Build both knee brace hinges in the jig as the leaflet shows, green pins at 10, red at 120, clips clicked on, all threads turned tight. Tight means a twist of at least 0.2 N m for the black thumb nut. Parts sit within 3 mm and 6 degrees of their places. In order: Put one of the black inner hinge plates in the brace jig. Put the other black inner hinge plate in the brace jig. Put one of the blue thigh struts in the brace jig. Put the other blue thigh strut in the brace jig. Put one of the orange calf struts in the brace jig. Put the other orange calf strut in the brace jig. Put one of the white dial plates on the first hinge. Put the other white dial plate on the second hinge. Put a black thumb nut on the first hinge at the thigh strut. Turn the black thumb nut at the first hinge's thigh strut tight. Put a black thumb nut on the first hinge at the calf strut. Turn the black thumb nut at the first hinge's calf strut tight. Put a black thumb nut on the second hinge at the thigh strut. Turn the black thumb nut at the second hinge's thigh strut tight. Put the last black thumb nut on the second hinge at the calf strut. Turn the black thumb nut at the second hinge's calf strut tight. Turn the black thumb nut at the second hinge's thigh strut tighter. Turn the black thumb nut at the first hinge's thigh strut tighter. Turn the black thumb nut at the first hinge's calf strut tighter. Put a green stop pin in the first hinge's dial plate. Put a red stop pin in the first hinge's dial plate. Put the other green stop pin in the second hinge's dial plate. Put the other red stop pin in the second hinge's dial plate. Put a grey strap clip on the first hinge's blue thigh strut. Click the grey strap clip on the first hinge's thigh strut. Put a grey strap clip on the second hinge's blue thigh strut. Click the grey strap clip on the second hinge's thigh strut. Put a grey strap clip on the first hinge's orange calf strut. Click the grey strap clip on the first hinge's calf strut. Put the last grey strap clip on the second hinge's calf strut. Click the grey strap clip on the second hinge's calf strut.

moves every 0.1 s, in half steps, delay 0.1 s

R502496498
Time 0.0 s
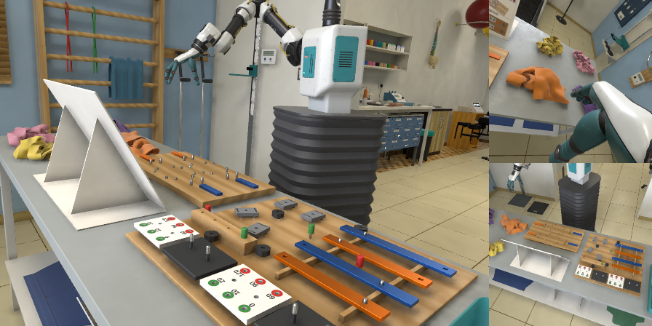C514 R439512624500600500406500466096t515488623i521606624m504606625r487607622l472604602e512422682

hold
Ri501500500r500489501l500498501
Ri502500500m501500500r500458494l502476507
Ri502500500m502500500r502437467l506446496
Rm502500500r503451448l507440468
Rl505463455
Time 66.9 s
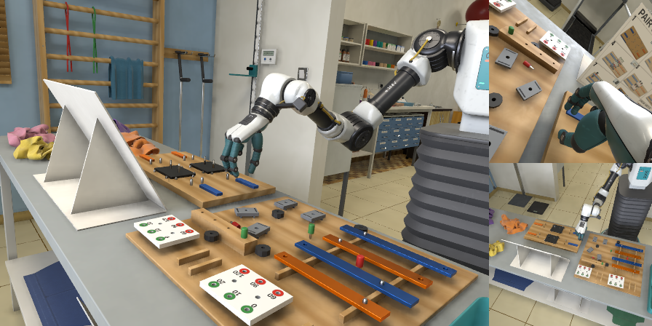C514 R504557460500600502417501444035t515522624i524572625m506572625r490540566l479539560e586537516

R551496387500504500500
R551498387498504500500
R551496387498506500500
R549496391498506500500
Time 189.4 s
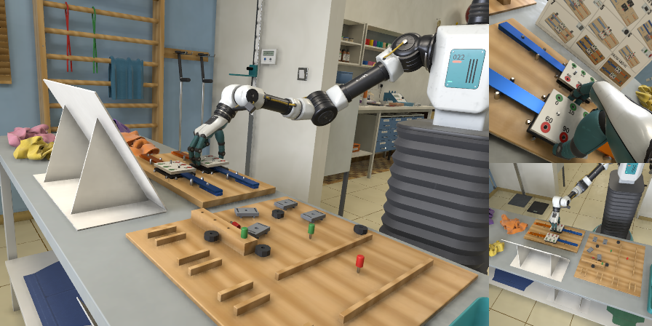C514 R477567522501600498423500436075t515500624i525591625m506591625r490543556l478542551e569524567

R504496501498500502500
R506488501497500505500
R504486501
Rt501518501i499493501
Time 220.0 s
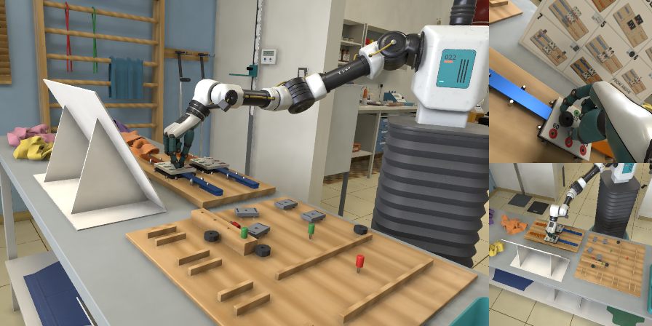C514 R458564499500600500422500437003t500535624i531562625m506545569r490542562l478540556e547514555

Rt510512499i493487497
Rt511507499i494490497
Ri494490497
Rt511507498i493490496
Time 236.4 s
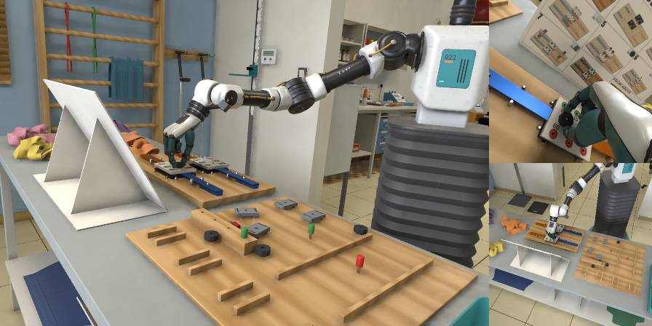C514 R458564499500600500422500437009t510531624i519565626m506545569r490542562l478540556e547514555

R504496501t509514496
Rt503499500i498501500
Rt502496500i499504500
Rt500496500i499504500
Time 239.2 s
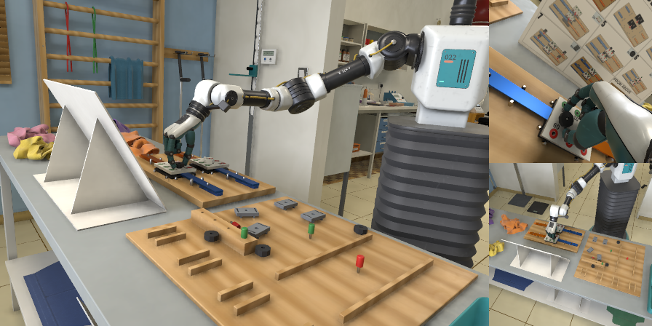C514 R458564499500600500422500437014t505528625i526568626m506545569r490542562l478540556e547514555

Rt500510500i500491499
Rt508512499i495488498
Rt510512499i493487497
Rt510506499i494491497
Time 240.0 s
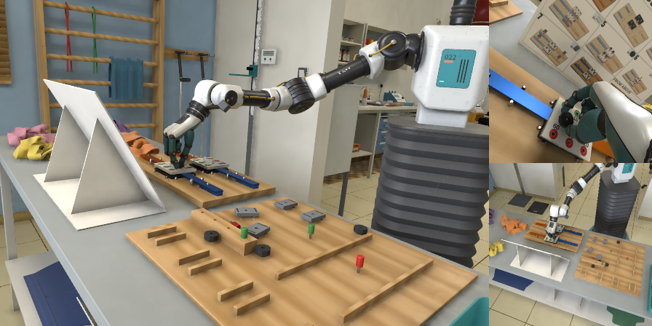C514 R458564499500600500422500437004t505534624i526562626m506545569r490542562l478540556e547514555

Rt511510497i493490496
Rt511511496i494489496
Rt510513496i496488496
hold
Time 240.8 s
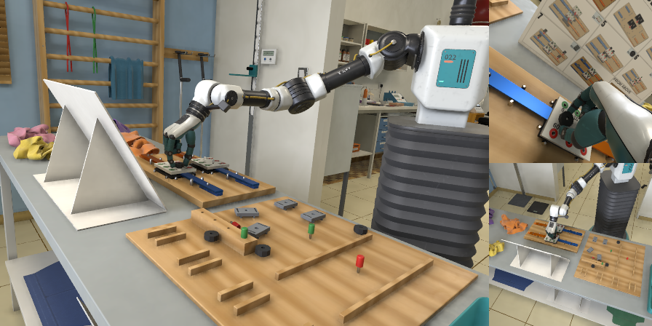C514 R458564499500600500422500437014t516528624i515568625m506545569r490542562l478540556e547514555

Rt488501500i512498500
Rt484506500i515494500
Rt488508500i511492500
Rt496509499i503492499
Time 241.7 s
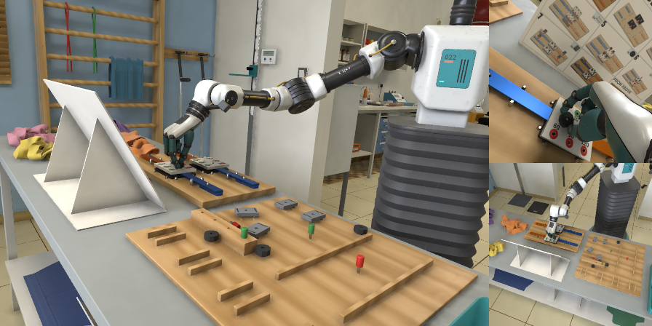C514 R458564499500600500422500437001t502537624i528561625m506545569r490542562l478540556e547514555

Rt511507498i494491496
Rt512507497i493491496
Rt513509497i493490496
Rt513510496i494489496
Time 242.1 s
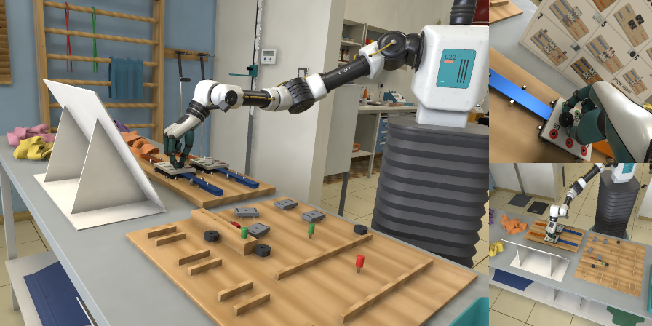C514 R458565499500600500422500437006t506533624i523564625m506545569r490542562l478540556e547514555

Rt512512496i495488496
Rt511513496
Rt507499500i497501500
Rt506497500i498504500
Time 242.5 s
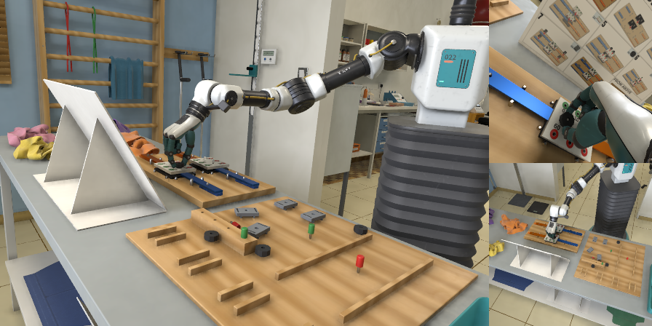C514 R458565499500600500422500437009t511530624i516565625m506545569r490542562l478540556e547514555

Rt504496500i499505500
Rt498497500i503503500
Rt490499500i509500500
Rt485504500i514496500
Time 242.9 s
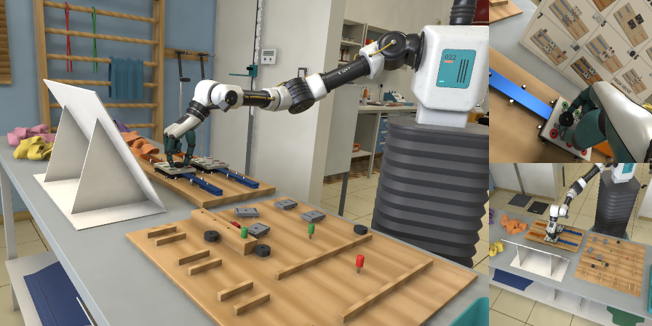C514 R458564499500600500422500437016t516527624i515570625m506545569r490542562l478540556e547514555

Rt485507500i513493500
Rt493509500i507492500
Rt502511499i499490498
Rt509513499i494488497
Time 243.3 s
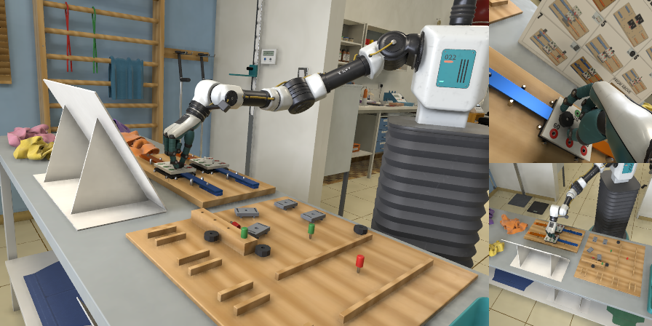C514 R458564499500600500422500437007t499532624i531563626m506545569r490542562l478540556e547514555

Rt509511498i493488496
Rt510506499i494491497
Rt511506499
Rt512506499i495492497
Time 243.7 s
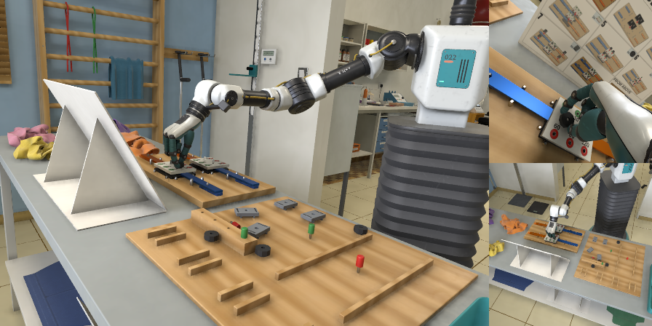C514 R458564499500600500422500437000t502537624i528560625m506545569r490542562l478540556e547514555

Rt513507498i494492496
Rt514508497i493492496
Rt515508497i493491496
Ri494490497
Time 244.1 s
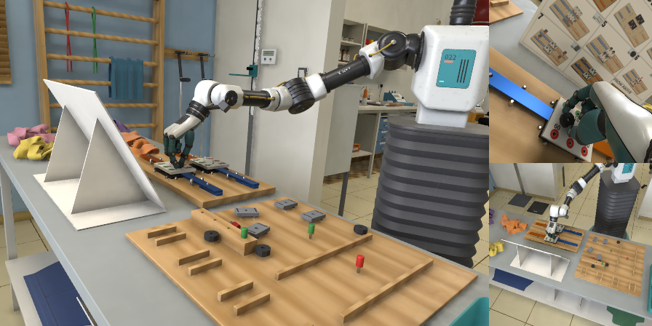C514 R458565499500600500423500437005t504534623i523563625m506545569r490542562l478540556e547514555

Rt514511497i495489497
hold
Rt510507498i499492498
Rt509499500i499500499
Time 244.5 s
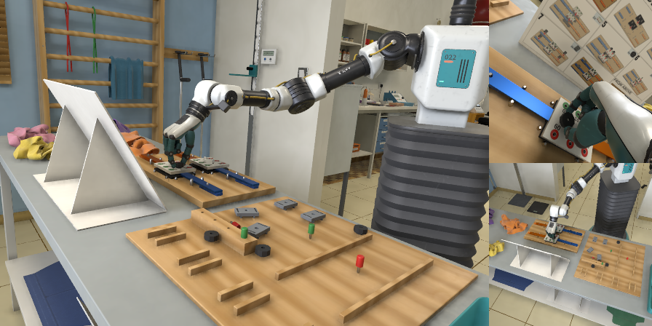C514 R458565499500600500423500437008t508532624i516565626m506545569r490542562l478540556e547514555

Rt509494501i498505500
hold
Rt502497500
Ri500501500
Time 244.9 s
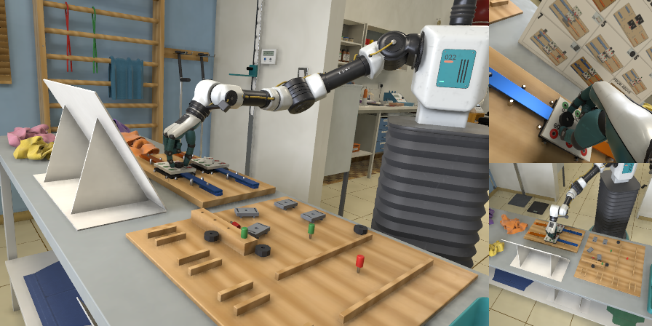C514 R458564499500600500422500437016t517526624i515569625m506545569r490542562l478540556e547514555

Rt498500500i501500500
Rt500500501i500499500
Rt499499500m500499503r500499501l500500501
Rm500499504r500499503l501499503
Rm500499504r500499503
R504494501t499497500i500502500r500500502
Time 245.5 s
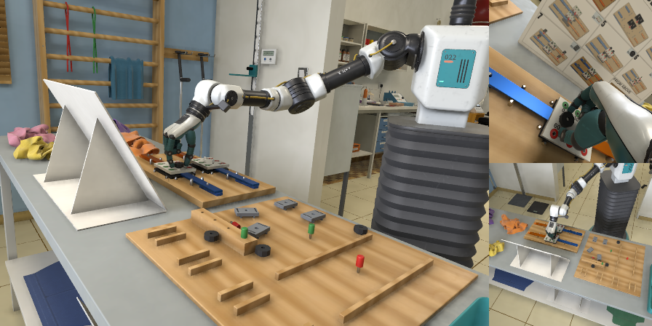C514 R458564499500600500422500437017t516525624i515570626m506544572r490541564l478540557e547514555

R504488501r500500501l500500501
R504472499t500496500i500504500
R505450493
R505446483
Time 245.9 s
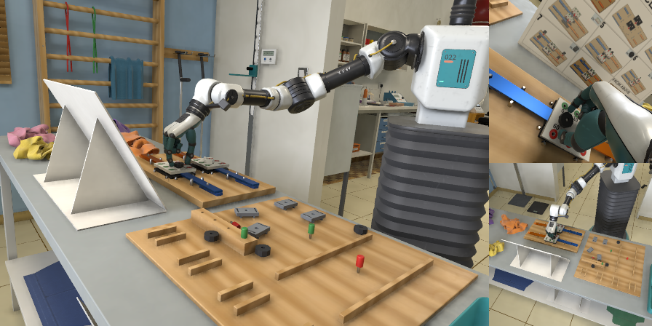C514 R458563499500600500422500437021t515522624i515572626m506543574r490540566l479539559e547514556

R507466470
R509488470
hold
R504496497
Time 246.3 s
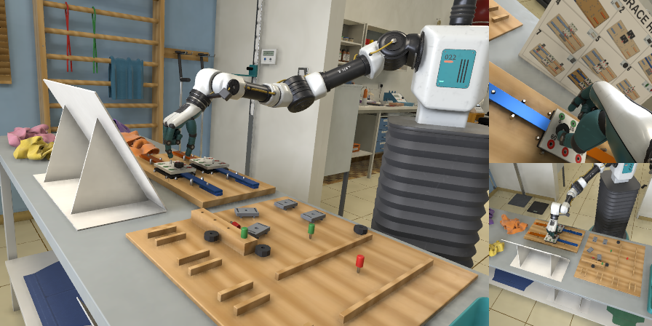C514 R459556494500600500422500437024t515520624i515574626m506543574r490540566l479539559e546513552

hold
R504496501498500500500
hold
hold
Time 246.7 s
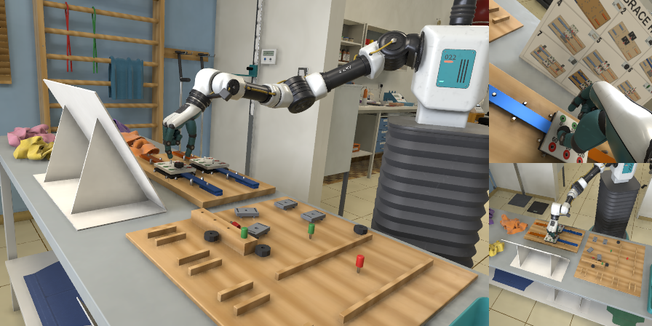C514 R459556493500600499422500437024t515520624i515574626m506543574r490540566l479539559e546513551

B500500501
B500500508
B500500520
B500500535
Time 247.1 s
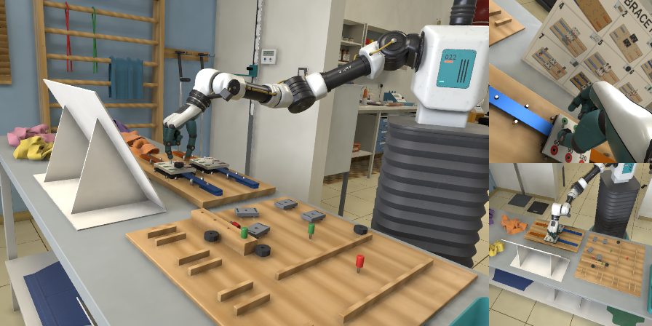C514 R460556490500600499423500436024t515520624i515574626m506543574r490540566l479539559e546513551

B500501548
B501501560
B501501569
B501500575
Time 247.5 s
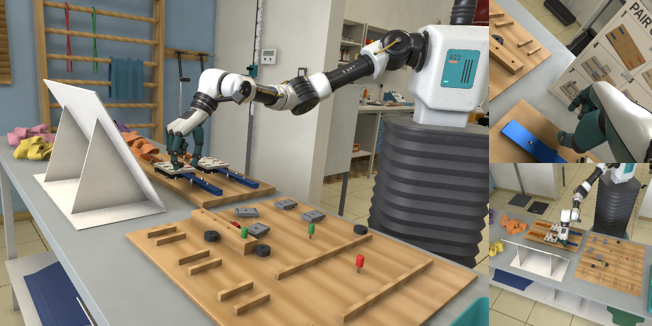C514 R470556461500600499433500425024t515520624i515574626m506543574r490540566l479539559e546513535

B500500576
B500501576
B500501573
B501501566
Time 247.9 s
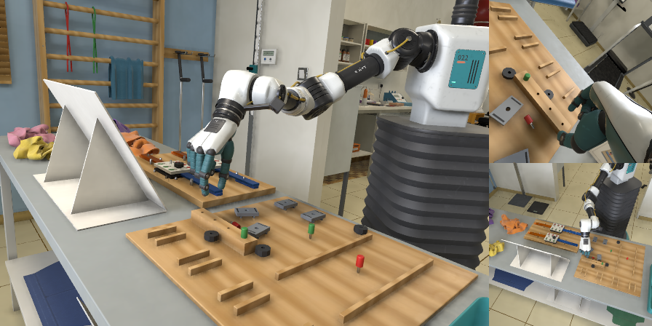C514 R492557420500600500451500413024t515520624i515574626m506543574r490540566l479539559e551513510

B501500555
R501496504 B500500544
B500500529
B500501513
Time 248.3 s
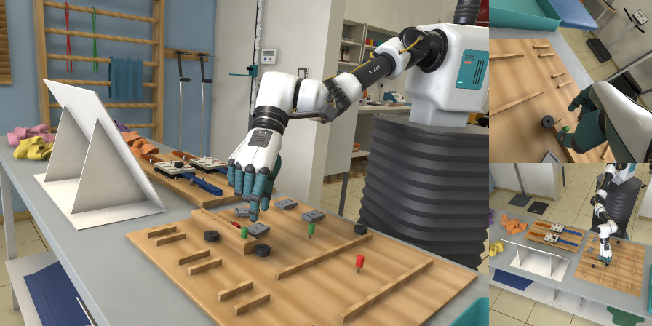C514 R512557396500600500465500406024t515520624i515574626m506543574r490540566l479539559e557513491

hold
hold
hold
hold
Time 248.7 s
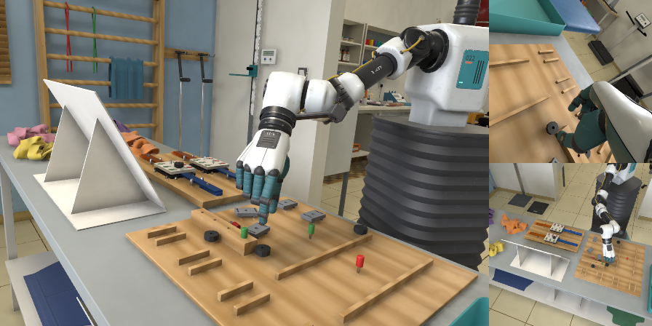C514 R514556394500600500466500406024t515520624i515574626m506543574r490540566l479539559e559513489

R501510504
R501524506500502500500
R501534508
R501530506500502502500
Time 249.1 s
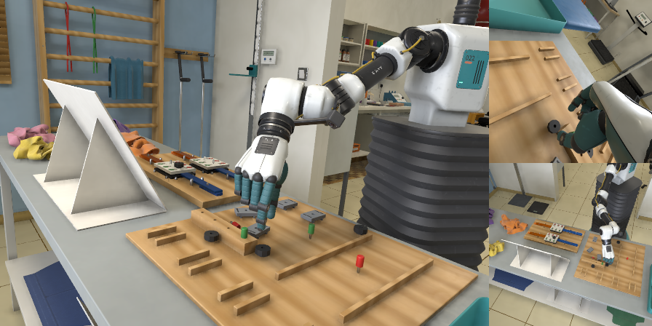C514 R514560394500600500465500406024t515520624i515574626m506543574r490540566l479539559e559514489

R501520504
hold
hold
hold
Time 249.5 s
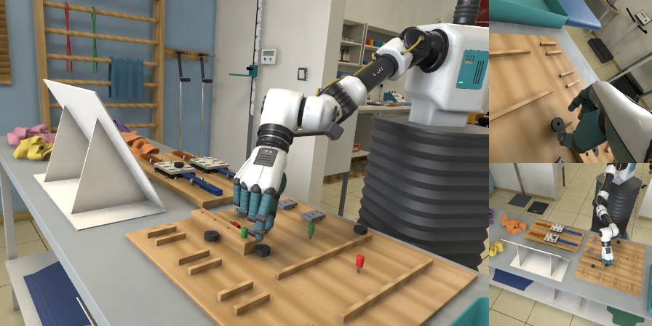C514 R513564395500600500465500406024t515520624i515574626m506543574r490540566l479539559e561516488

R503508506
R503524508
R503534506
R503530504
R502524502
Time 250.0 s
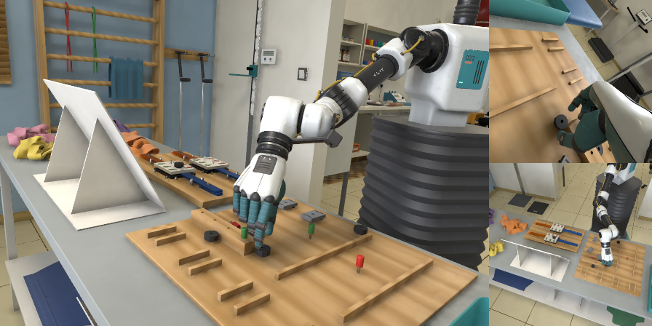C514 R513568395500600500465500406024t515520624i515574626m506543574r490540566l479539559e562517488

R503518504500500500500
hold
hold
R503494504
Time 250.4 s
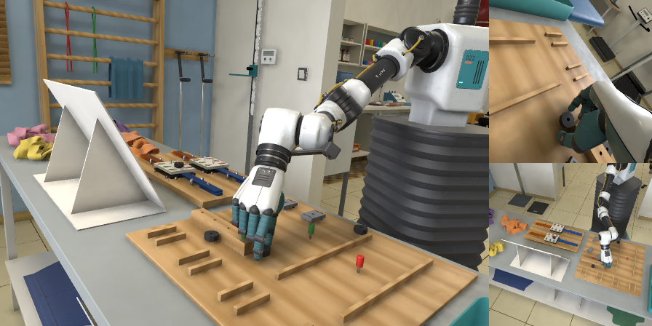C514 R513573395500600500465500406024t515520624i515574626m506543574r490540566l479539559e564518486

Rt500506500i500494500
hold
Rt500506500i500494500
Rt500505500i500494500
Ri500494500
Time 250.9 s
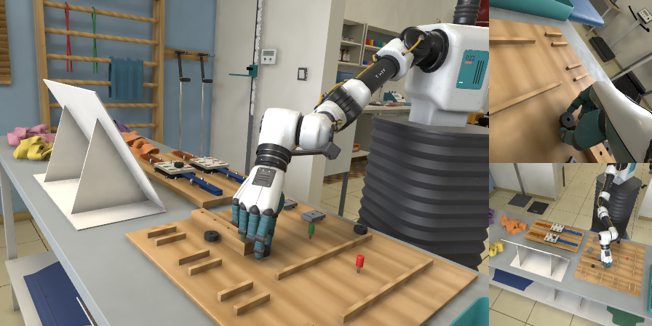C514 R513573395500600500465500406015t515526624i515568626m506543574r490540566l479539559e564518486

Rt500504500i501493500
Rt500503499i501496499
Rt500507498i501492497m500500498r500500498l500500499
Rt501512497i501489496m500500497r500500497l501500497
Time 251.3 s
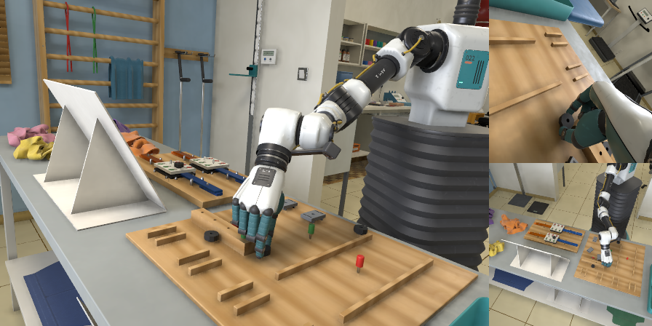C514 R513573395500600500465500406012t515527625i515564626m506543574r490540566l479539559e564518486

Rt501512497m500500497
Rt502513497i502489497m500500497r500500497l501501497
Rm500500497r500500497
R503492504m500500497l500500498
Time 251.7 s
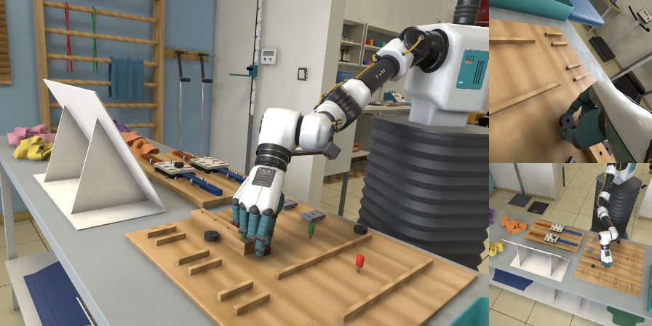C514 R513573395500600500465500406011t515528624i515563625m507544571r490540563l479540556e564518486

R503486504t501512497m500500497r500500497l500500498
R503468504
R503444504m500500497r500501497l500501498
R503424504
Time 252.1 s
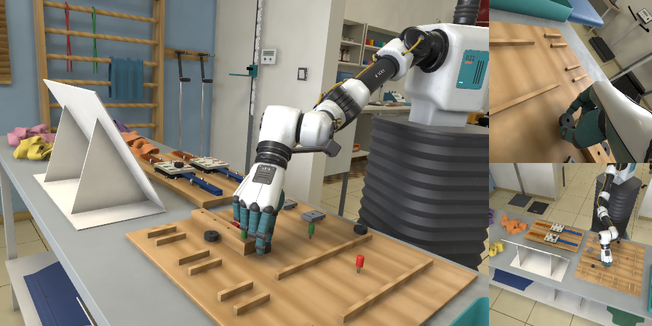C514 R513571395500600500465500406010t515528624i516564625m507544567r490540559l479540554e563518487

R501416504i501489497m500500497r500501498l500501498
R503432504
R503464504
Rt502512497m500501499r499501499l500501499
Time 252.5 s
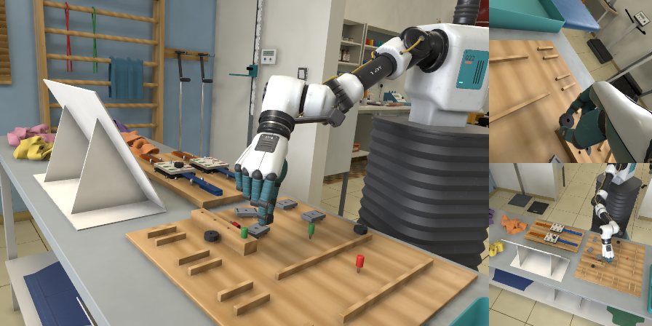C514 R513556395500600500465500406010t515528624i515564625m507544563r490541557l478541551e558513490

R502496502
hold
hold
hold
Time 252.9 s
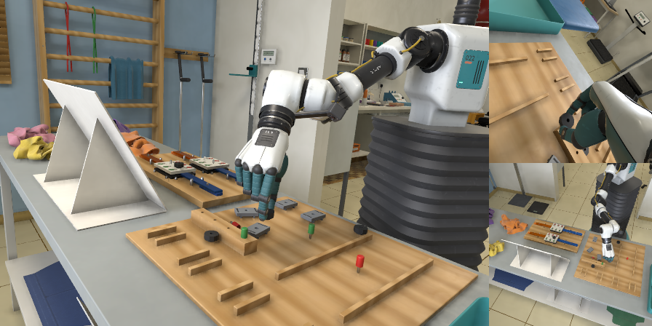C514 R513556395500600500465500406011t516528624i515564625m507545563r490542556l478542551e558513490

B499499493
R503496504 B497498480
B495496464
B494495451
B493494440
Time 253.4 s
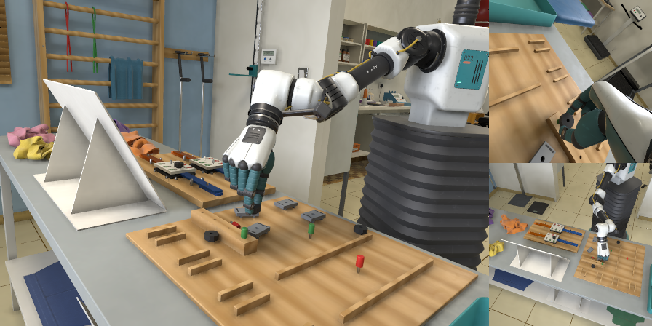C514 R505556404500600500460500408011t516528624i515564625m507545563r489542556l478542551e554513497

B491493431
B490492425
B490492423
B490492424
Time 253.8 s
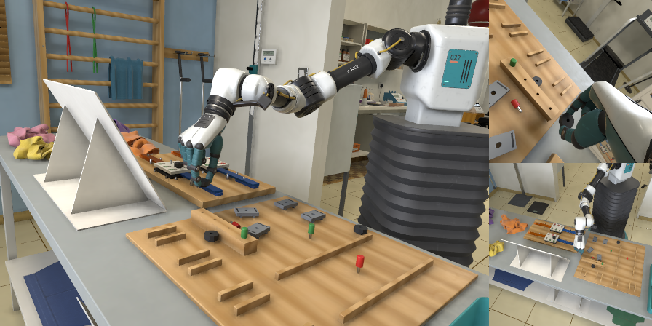C514 R479556440500600500443500418011t516528624i515564625m507545563r489542556l478542551e545513521

B490492428
B492493437
B493495447
B495496459
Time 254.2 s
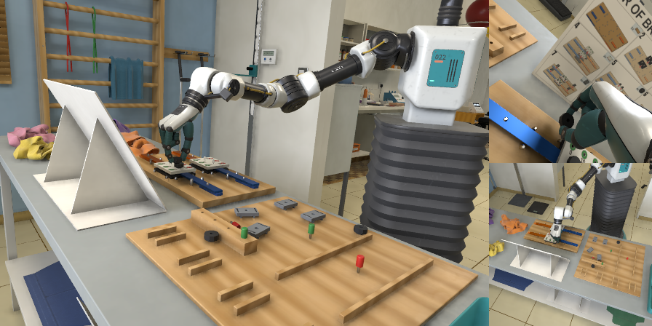C514 R457556488500600500426500432011t516528624i515564625m507545563r489542556l478542551e539513555

B497497473
hold
hold
hold
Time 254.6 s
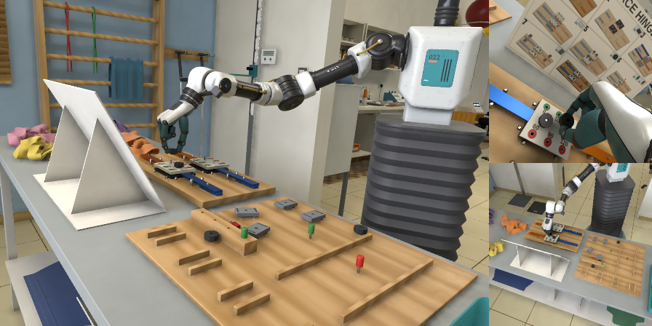C514 R453556503500600500422500438011t516528624i515564625m507545563r489542556l478542551e539513562

hold
hold
hold
R500496510
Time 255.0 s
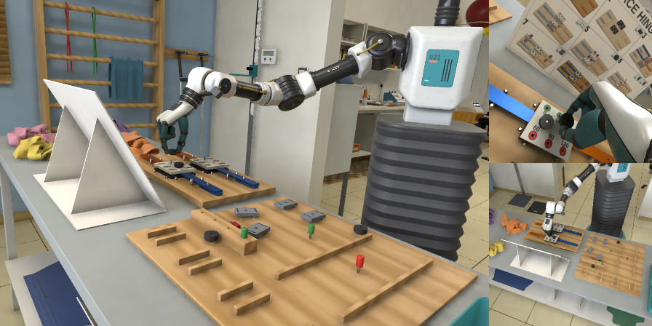C514 R453556502500600500422500437011t516528624i515564625m507545563r489542556l478542551e539513561

R496496521
R491500530
R492506532500498500500
R496512523
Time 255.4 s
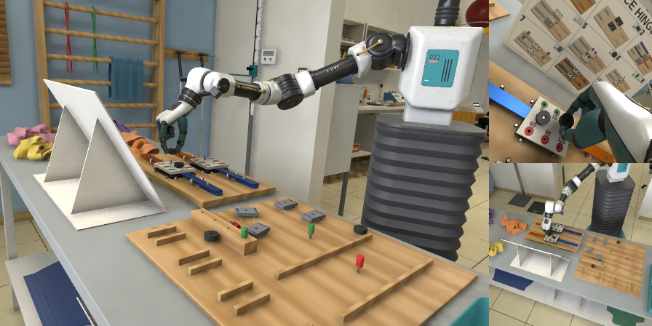C514 R451556505500600500422500437011t516528624i515564625m507545563r489542556l478542551e539512563

R500516512
R503510504
hold
hold
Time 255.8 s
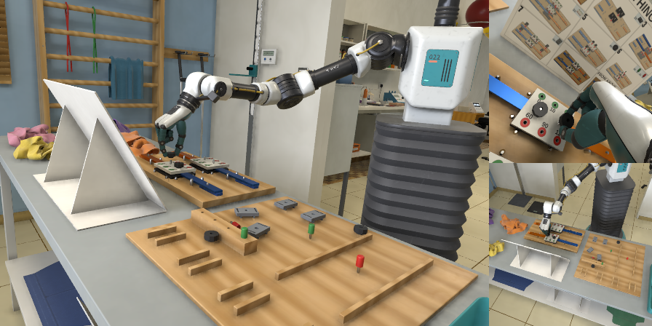C514 R450560508500600500423500437011t516528624i515564625m507545563r489542556l478542551e539512564

hold
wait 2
R505496503
hold
hold
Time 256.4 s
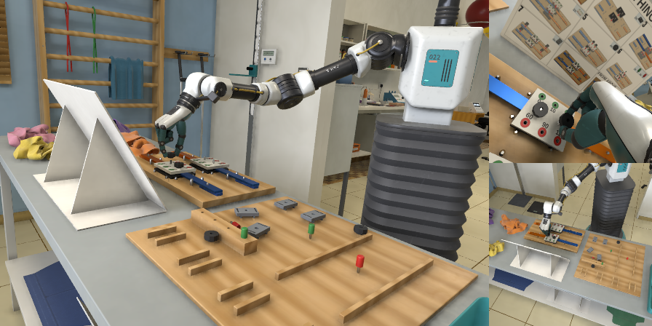C514 R450560508500600500423500437011t516528624i515564625m507545563r489542556l478542551e539512564

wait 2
R504498499
R504502499498500500500
R504506499
R504506501
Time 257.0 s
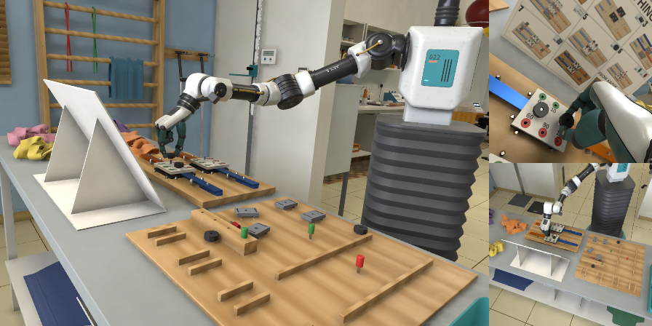C514 R450560508500600500423500437011t516528624i515564625m507545563r489542556l478542551e539512564

R504506501
R504506501
R504506501
R504504501
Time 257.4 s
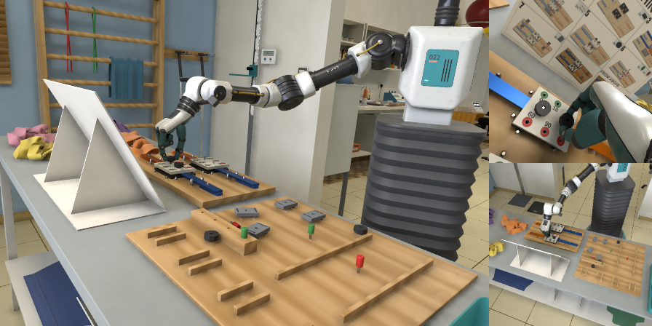C514 R450563508500600499423500437011t516528624i515564625m507545563r489542556l478542551e539513563

R502502502
hold
Rt500512497r500501500
R504496501
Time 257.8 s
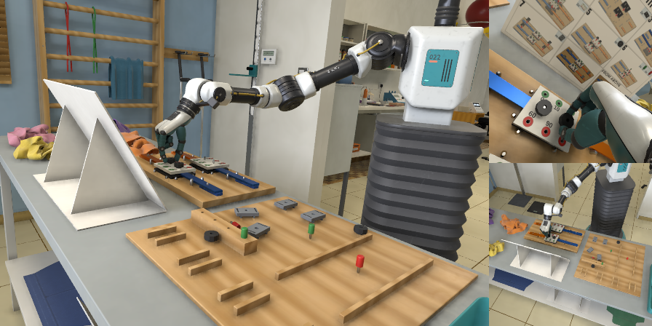C514 R450564508500600499423500437011t515528624i515564625m507545563r490543556l478542551e539513563

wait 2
Rt501506498i501494498m500500501r500500501l500500501
Rt500496500i500504500m500500502r500499502
Rt499495500i502505500m500500503r500499502l500499502
Rt493497500i507503500r500499502l501499502
Rt488502500i512498500m500500502r500500502
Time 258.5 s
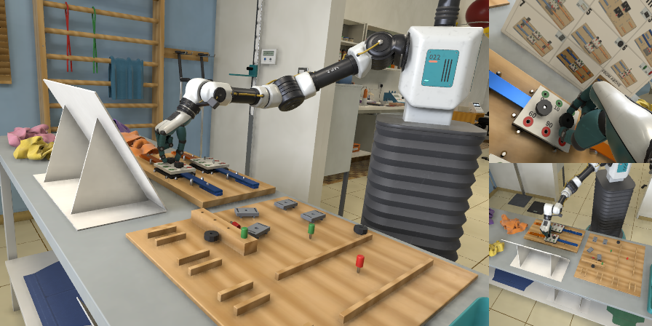C514 R450564508500600499423500437015t515526624i516567625m507545565r490542558l478542552e539513563

Rt485506500i513494500m500500502r500500502l501500501
Rt490508500i508492500l500500501
Rt498509500i501491499m500500502r500500501l500500501
Rt507512499i496489497r500500501l500500501
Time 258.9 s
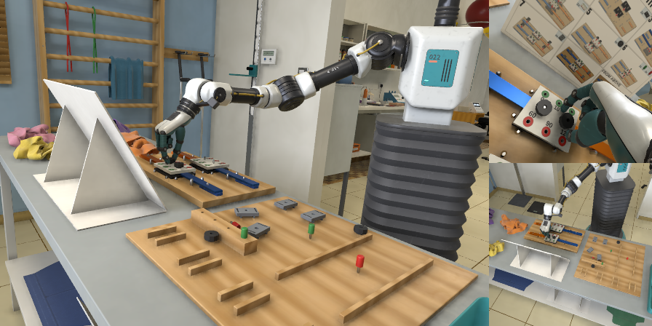C514 R450564508500600499423500437009t500529624i530562626m507545567r490542560l478541554e539513563

Rt510512499i493488497
Rt511508499i494491497
Rr500500501
Rt511507499i495491497
